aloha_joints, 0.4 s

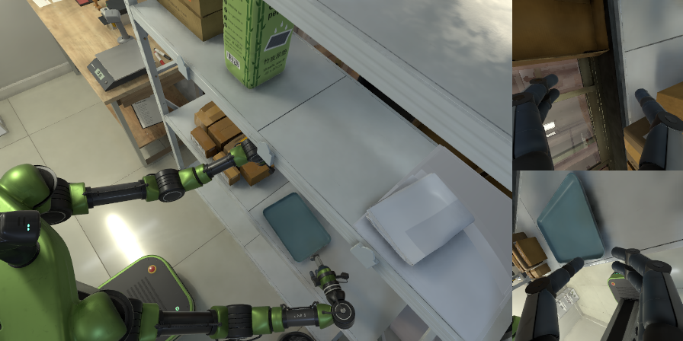R joints 37 52 55 -102 104 -76, 692 -447 103, 25 51 -82, -36 -74 -57, 39, tips 0 -29 145, 12 28 147, -12 28 146. L joints -18 64 46 -7 -85 -3, 908 -20 173, 87 -22 -44, -38 25 -89, 112, tips 0 65 145, 12 -63 146, -12 -64 147. Torso joints 437. Camera 300 -444 1288, 36 34 -87, 77 -64 7
[-0.306, 1.113, 0.802, -0.123, -1.491, -0.053, 0.88, 0.000, 0.065, 0.145, 0.012, -0.063, 0.146, -0.012, -0.064, 0.147, 0.638, 0.907, 0.955, -1.780, 1.821, -1.335, 0.31, 0.000, -0.029, 0.145, 0.012, 0.028, 0.147, -0.012, 0.028, 0.146, 0.437]

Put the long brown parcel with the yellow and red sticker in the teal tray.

[-0.270, 1.103, 0.882, -0.306, -1.608, -0.421, 0.89, 0.000, 0.065, 0.145, 0.012, -0.064, 0.146, -0.012, -0.065, 0.146, 0.638, 0.906, 0.955, -1.780, 1.821, -1.335, 0.31, 0.000, -0.028, 0.145, 0.012, 0.028, 0.147, -0.012, 0.028, 0.146, 0.437]
